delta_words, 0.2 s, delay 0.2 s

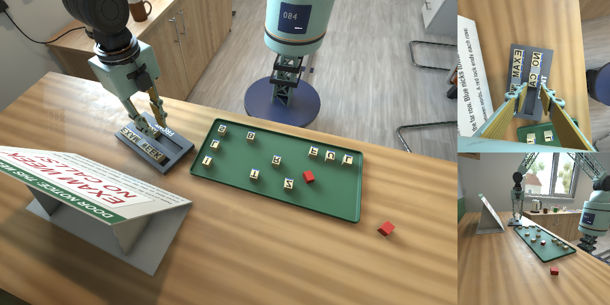R -251 527 461, 0 100 0, 62 0 79, 38. Camera 592, -4 83 56, 100 5 0

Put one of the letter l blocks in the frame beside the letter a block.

R right 89 up 18 near 23 ccw 9 open 6
